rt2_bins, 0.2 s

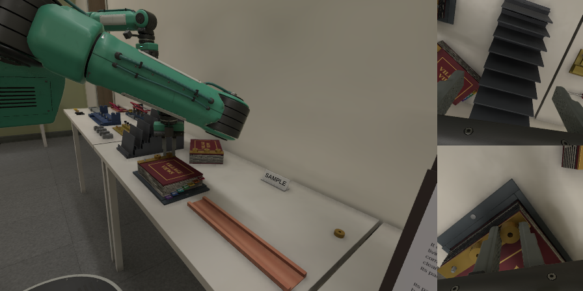R 493 -41 73, 0 0 -100, 83 -56 0, 23. L 543 199 363, 0 0 -100, 0 100 0, 110. Base. Camera 7 -773 395, 69 66 -31, 70 -71 6

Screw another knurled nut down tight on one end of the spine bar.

0 128 128 128 128 128 44 255 128 128 128 128 128 128 0 128 128 128
